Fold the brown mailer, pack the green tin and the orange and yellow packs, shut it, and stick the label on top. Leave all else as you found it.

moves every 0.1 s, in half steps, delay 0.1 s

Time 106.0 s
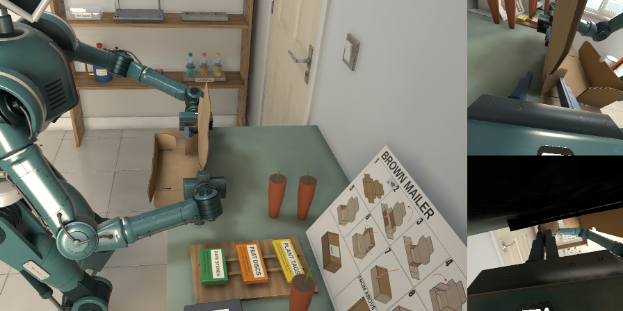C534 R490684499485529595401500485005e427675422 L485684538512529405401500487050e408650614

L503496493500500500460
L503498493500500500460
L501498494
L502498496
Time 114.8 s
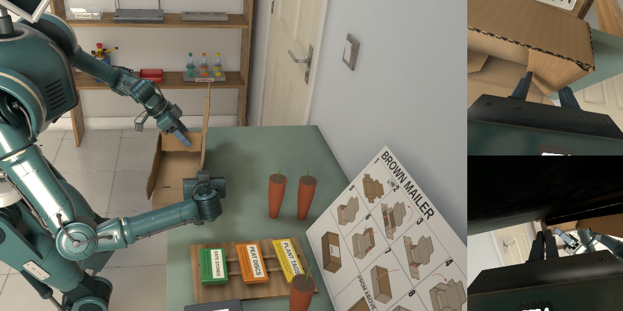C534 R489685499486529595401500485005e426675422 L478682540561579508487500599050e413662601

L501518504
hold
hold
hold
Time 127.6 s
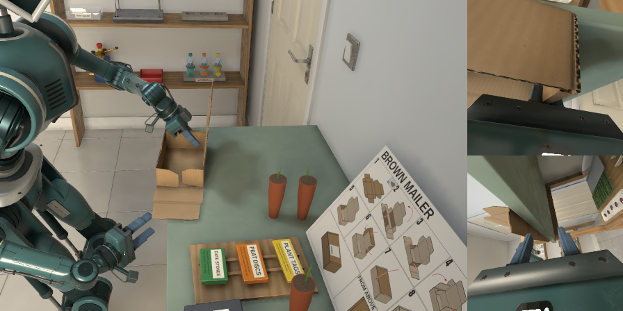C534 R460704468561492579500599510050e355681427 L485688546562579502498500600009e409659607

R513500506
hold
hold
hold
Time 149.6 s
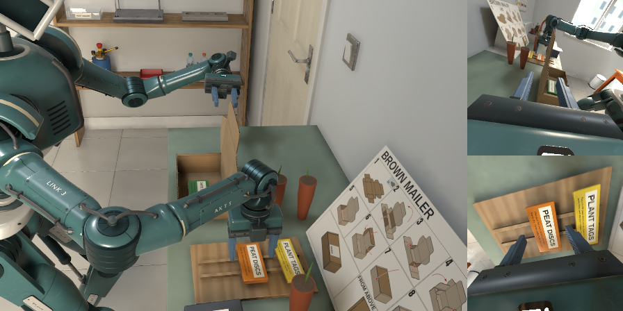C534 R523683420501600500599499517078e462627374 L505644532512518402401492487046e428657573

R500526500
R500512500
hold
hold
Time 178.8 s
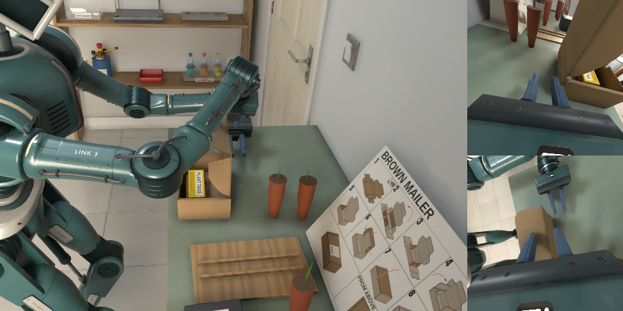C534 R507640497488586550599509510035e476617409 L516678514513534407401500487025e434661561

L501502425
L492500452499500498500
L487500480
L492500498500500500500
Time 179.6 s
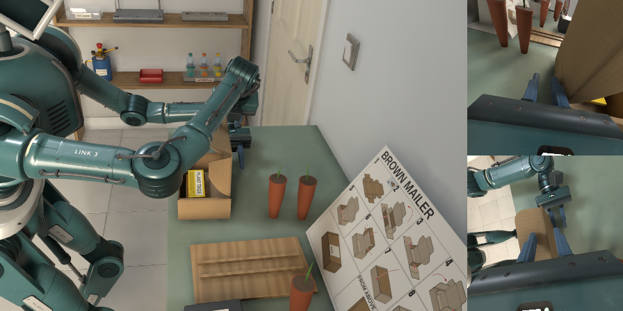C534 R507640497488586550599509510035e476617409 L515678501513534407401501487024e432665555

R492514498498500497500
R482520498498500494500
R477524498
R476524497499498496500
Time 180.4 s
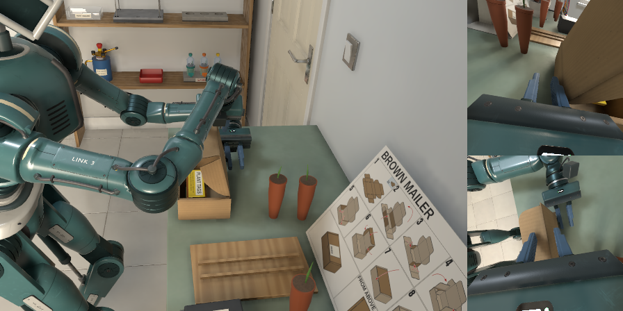C534 R498645497493586550599502510035e475621403 L515679501512534407401501487024e432665555

R469540497500500478500
R469540497502500470500
R469538497502500463500
R471536496501500458500
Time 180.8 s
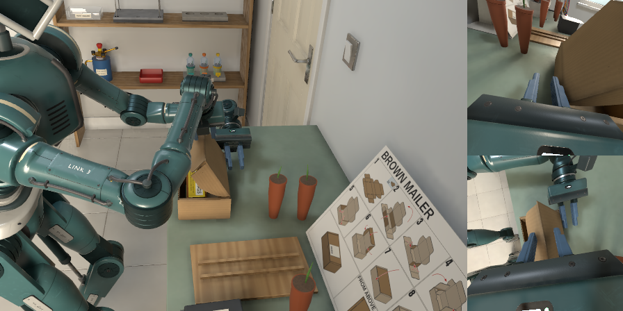C534 R491651496508585552598485510035e473624397 L515679501512534407401501487024e432665556

R473538496503500457500
R476536497502500460497
R476536497502500460508
R479534497503500465500
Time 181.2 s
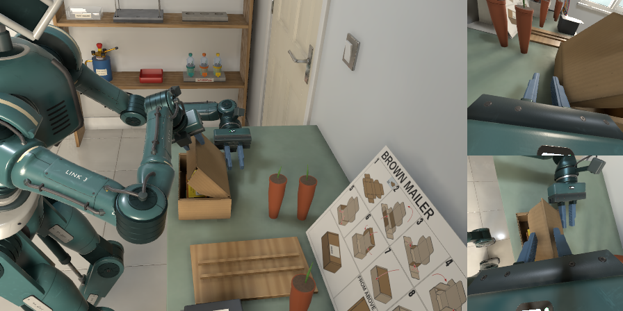C534 R485657495533577554589455509033e471628392 L515679501512534407401501487024e432666556

R489522498500500478500e496512498 L500500500
R497510499500500493500
hold
R502504499
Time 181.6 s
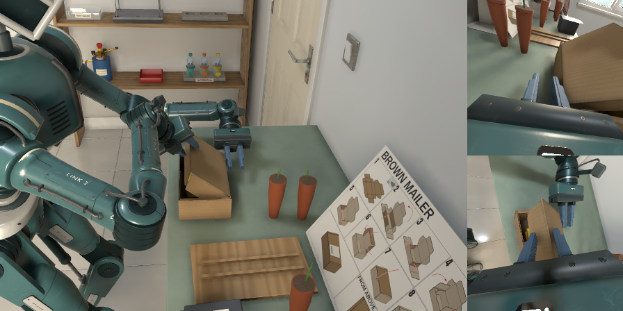C534 R482660495543571555582444508034e469631390 L515679501512534407401501487024e432666556

hold
hold
hold
hold
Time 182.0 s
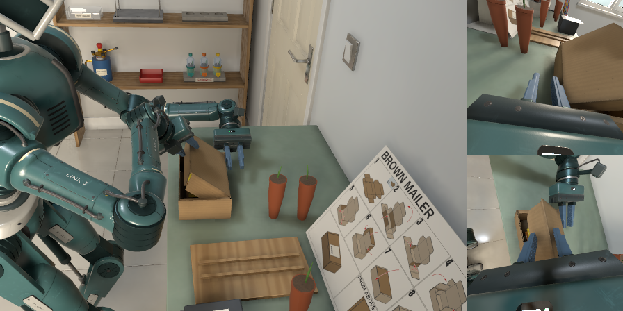C534 R482660495543571555582444508034e469632390 L515679501512534407401501487024e432666556

R499512498499500491500
R494520499501500483500
R492524498501500480500
R493524500500500478500
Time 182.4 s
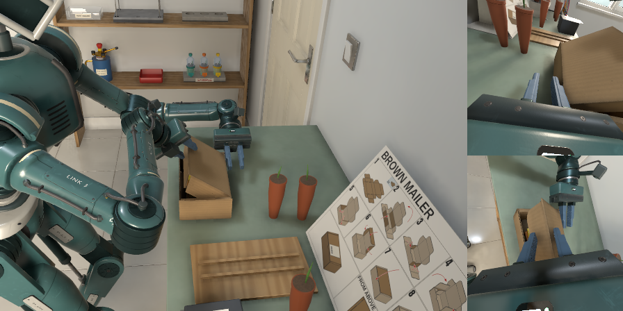C534 R481663495549566556577436508034e468635390 L515678501512534407401501487024e432666556

R494524499500500478500
R492524498501500480500
R489522498501500494500
R486520497498500511500
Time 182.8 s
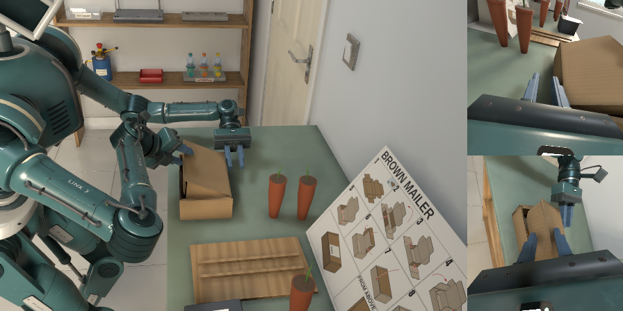C534 R479667494557559557568427507034e467639390 L515678501512534407401501487024e432666556

R487518499495500537500
R487518499494500559500
R490520499494500564500
R493524500494500557500
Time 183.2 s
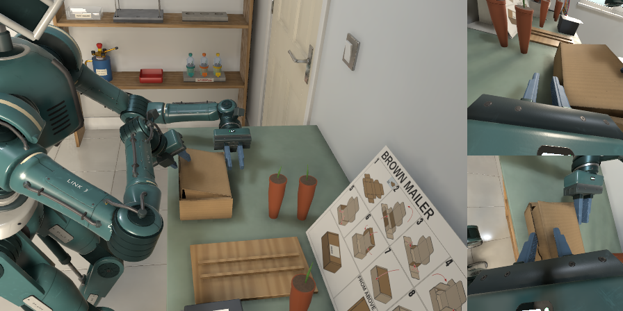C534 R476671494537576554587451509034e467638390 L515679501513534407401501487025e432666556

R494526499496500541500
R497522499498500526500
R497518499500500514500
R498514501498500508500
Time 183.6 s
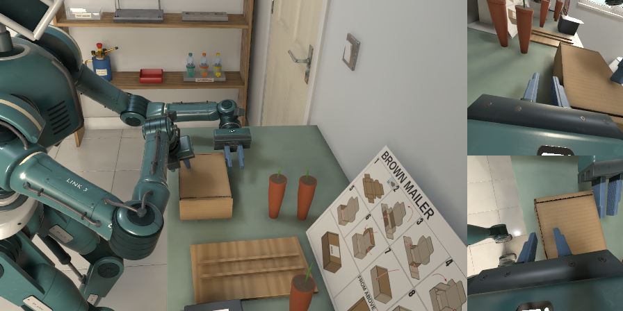C534 R476676494515584552597476510033e468637390 L515679501513534407401501487025e432666556

hold
R500506500
hold
hold
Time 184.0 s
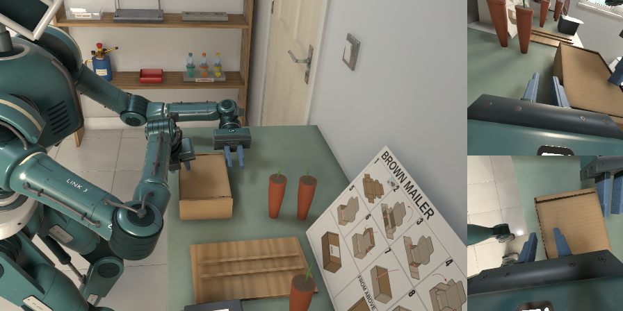C534 R476676494513585552597479510033e467637390 L515679501513534407401501487025e432666556

R500476500e506482498
R502450499502502503500e509470496 L502500503
R508440490512510507500 L507492522500498500500
R513450479523518513500 L513480542500496500500
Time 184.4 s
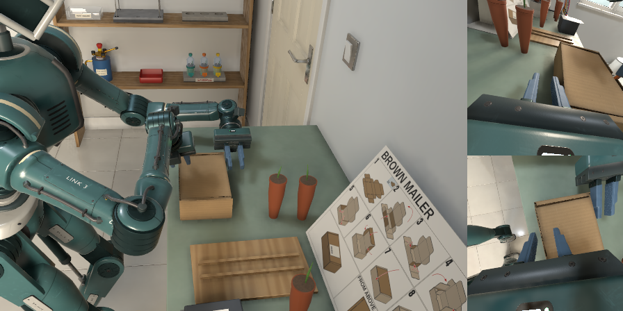C534 R476670494512584553598480509033e468634390 L515679502513534407401501487025e432666556

R519462468536528522500 L510464548
R528472460548536528500 L500450548501498502500
R532476455552540531500 L490436540504498502500
R532478450553542532500 L482430527511500502500
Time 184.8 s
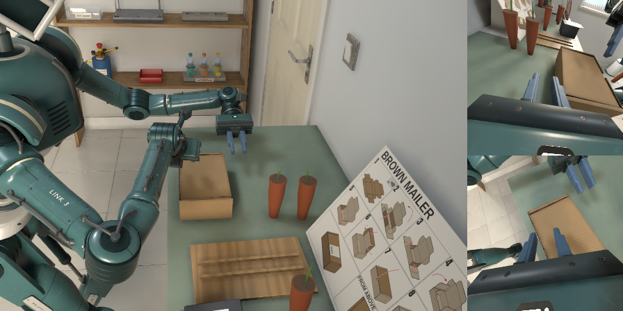C534 R481662486513568572599499483033e461636376 L516670512515535408401500484025e433662560

R531480446552542531500 L474446498526502502500
R532482436550542532500 L466468467542502506500
R530486425547540531500 L460490440559504509500
R527490415544540531500 L457498425566506509500
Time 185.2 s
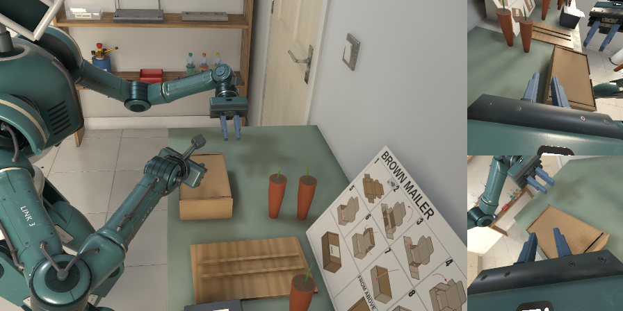C534 R488658474525543587585533460033e444640359 L510660510512557419401500485025e433658566

R520496415537536526500 L461502430563504508500e548452478
R517500417530530523500 L465502439556502508500e550450467
R515502421525526519500 L472502454547502505500
R511504430518522517500 L485502477524502503500
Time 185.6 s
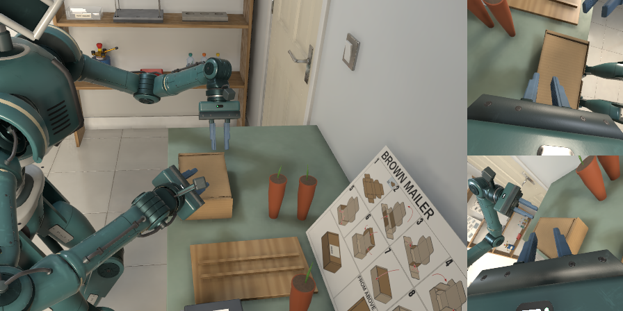C534 R492657455540526588565560452033e428633347 L502661495506588452401500487025e443649562

R507506438514518514500 L496500493
R506506443514516514500 L501500502500500500500
R506506443514516514500 L500498500500500500500
R506506441514516514500
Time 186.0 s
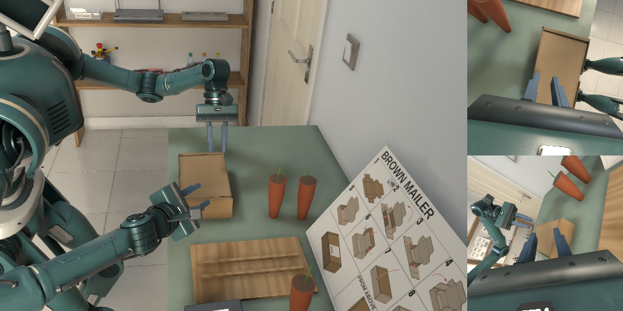C534 R494658442550521584550572452033e416632343 L501661494505591458401500488025e446646559

R503506440515516512500e443520497
R501506440515516512500e436530502
R500506438513518513500e437530506
R496504421517524515500e420536513
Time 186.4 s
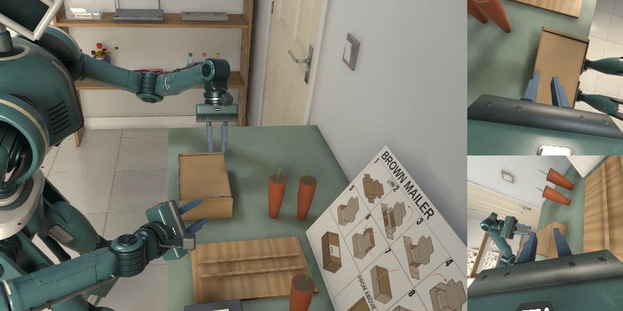C534 R495659428558518580538581455033e404635342 L501661494505591458401500488025e446646559

R489506392523534521500e395536522
R478506373527542523500e376536534 L500500500
R468502368529546522500e373538551
R456500366529550522500e373538565
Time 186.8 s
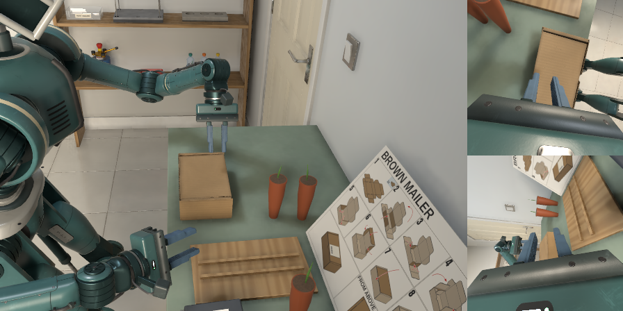C534 R492660404574516565513592463033e383642346 L501661494505591458401500488025e446646559

R446498368528552520500e382530576
R439500368528554520500e393522581
R438498371528554520500e413516579
R452510392523546521500e443502552
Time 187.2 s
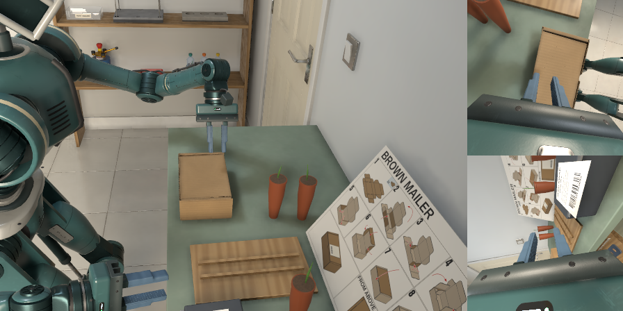C534 R480660375591519536487598482033e357648361 L501661494505591458401500488025e446646559

R482532433514532524500e481478503
R503536469504518521500e503472476
R508520490e506486484
Re502496496
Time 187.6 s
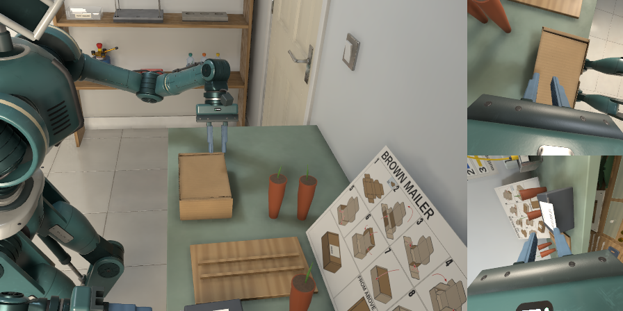C534 R476666362593531519470595494033e351645364 L501661494505591458401500488025e446646559

hold
R500500500
hold
hold
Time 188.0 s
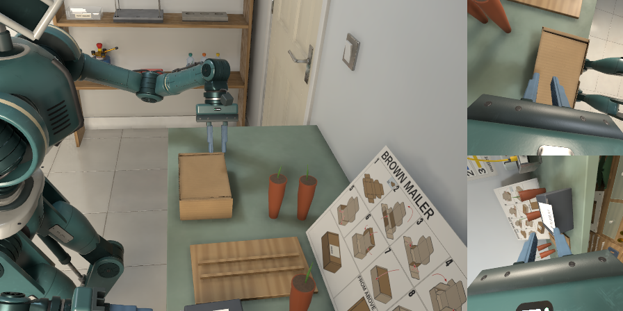C534 R476666362593531519470595494033e351645364 L501661494505591458401500488025e446646559

hold
R508514497501500494500e508540519
R516528494502500489500e518576541
R519534497503500486500e523580545
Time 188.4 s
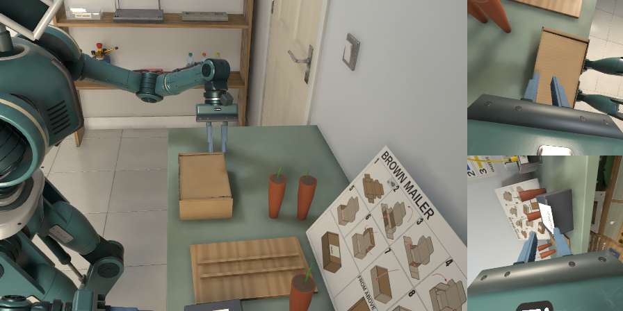C534 R477668362594528519473596494033e351648365 L501661494505591458401500488025e446646559

R521530498503500486500e524562537
R523522502502500489500e525544524
R526514502502500492500e525532512
R524508503e523520502
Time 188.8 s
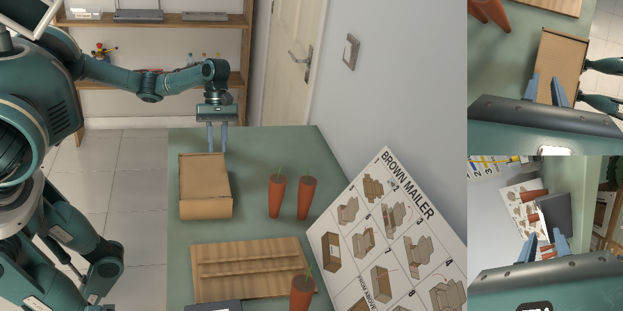C534 R482673362596518520482598496033e357662373 L501660494505591458401500488025e446646559

R522504504e517510493
R521500503e516502487
R518500502e513498487
R511500502e507498493
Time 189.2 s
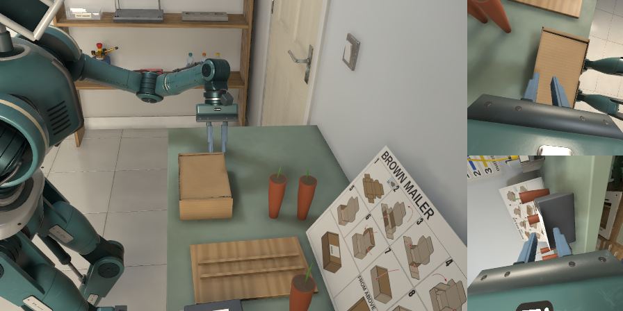C534 R487674363596517520483598497033e361665373 L501661494505591458401500488025e446646559

Re502500499
hold
hold
R500500500500500500467
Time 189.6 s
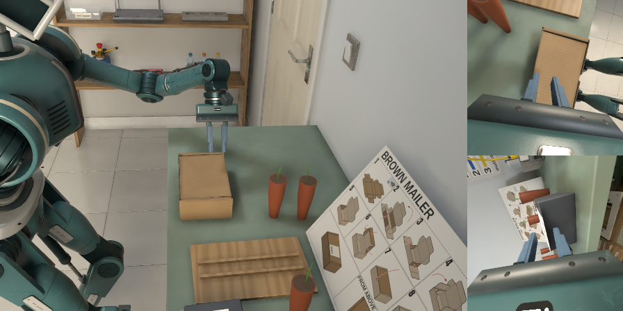C534 R488674363596518520483598497033e362665372 L501661494505591458401500488025e446646559

hold
hold
hold
hold
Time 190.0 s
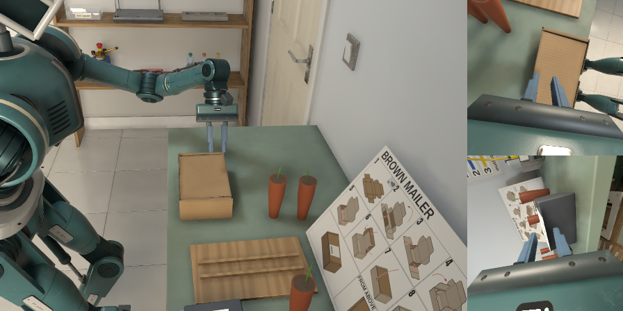C534 R488674363596518520483598497031e362665372 L501661494505591458401500488025e446646559

hold
hold
hold
hold
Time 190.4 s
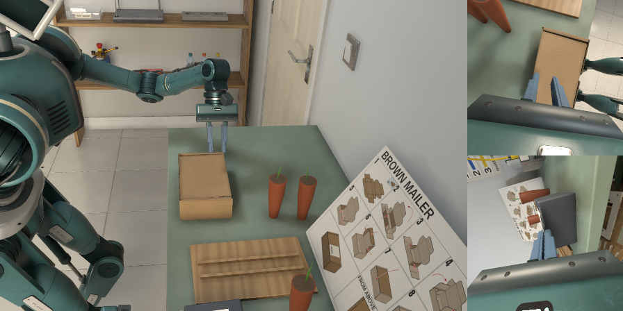C534 R488673363597517520483599497000e362665372 L501661494505591458401500488025e446646559

R500504500500500500500
hold
hold
Re496490491
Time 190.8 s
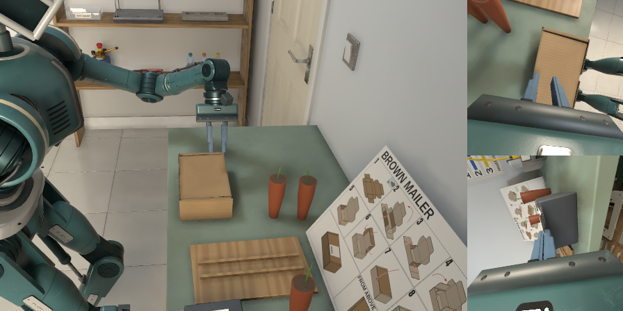C534 R488674363597516520484599497000e362666372 L501661494505591458401500488025e446646559

Re494476477
Re492464467
Re493460464
Re495462467 L500500500500500500486
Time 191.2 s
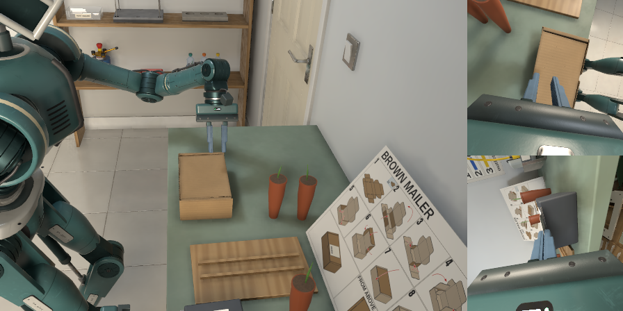C534 R488673363597516519484599497000e361662369 L501661494505591458401500488025e446646559

R501500502
R503494501
R506484501
R509476503
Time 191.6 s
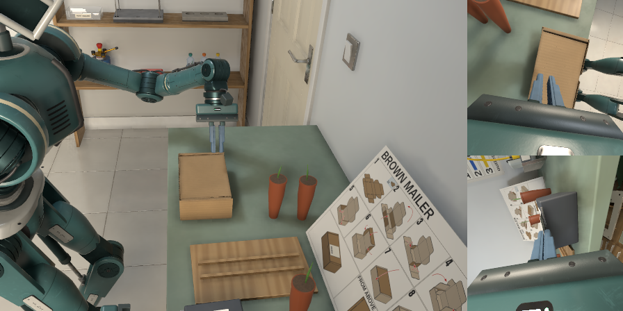C534 R488673363597517519484599497000e361657364 L501661494505591458401500488011e446646559

R512472504
R509468503
R504458499
R497448499
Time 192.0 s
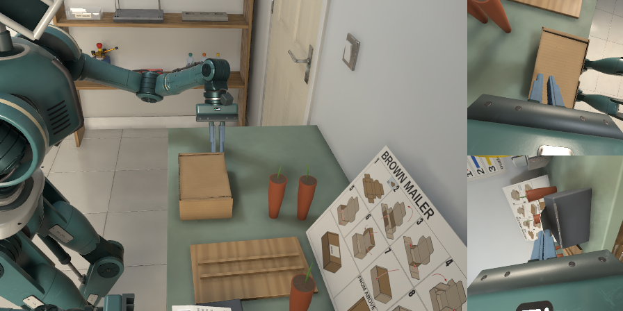C534 R490666364597517519483599497000e362651359 L501661494505591458401500488011e446646559

R485434503e482460488
R473424503e470476505
R473426510500494500500e476498514 L500500500
R485436524500488500500e493514512
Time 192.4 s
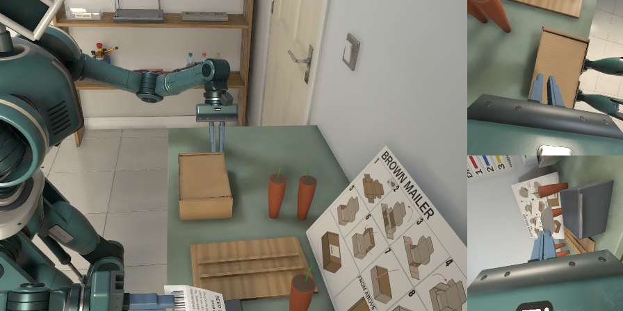C534 R486652364597517520483599496000e359642356 L501661494505591458401500488011e446646559

R510454548500478500500e525512491
R533472574500468500500e552504470
R551486596500458500500e581504456
R560496609500454500500e604506455
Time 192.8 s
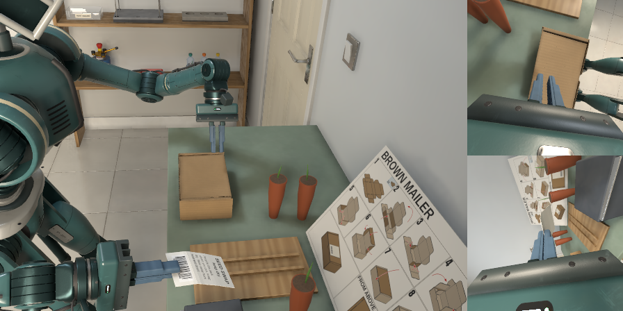C534 R489643376591517538484598493000e363643354 L501661494505591458401500488011e446646559

R558502613500454500500e609500459
R550504615500456500500e611490465
R539510616500462500500e601480471
R528514618500470500500
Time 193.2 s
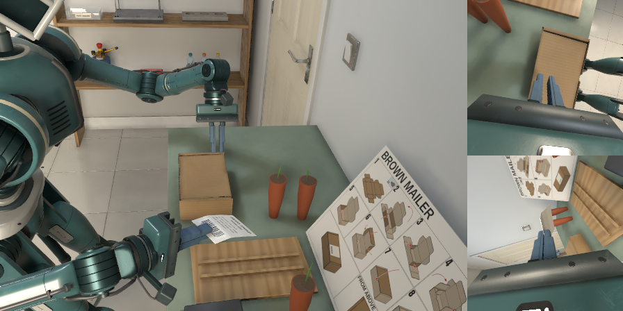C534 R501643401574517565487599489000e386643345 L501661494505591458401500488011e446646559

R515518610500478500500
R506518599500482500500
R499518589500488500500
R496518577500492500500
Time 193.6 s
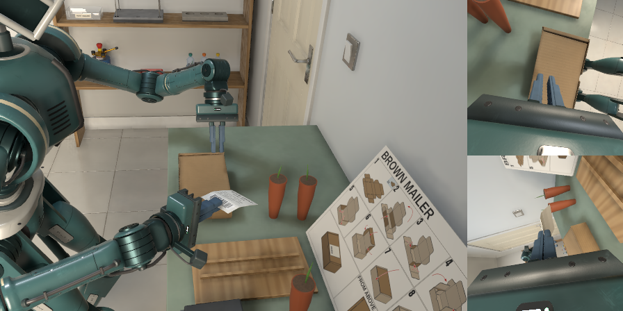C534 R504646424562517576489599487000e404637342 L501661494505591458401500488011e446646559

R494516567500494500500
R494514559500494500500
R495514554
R495510539
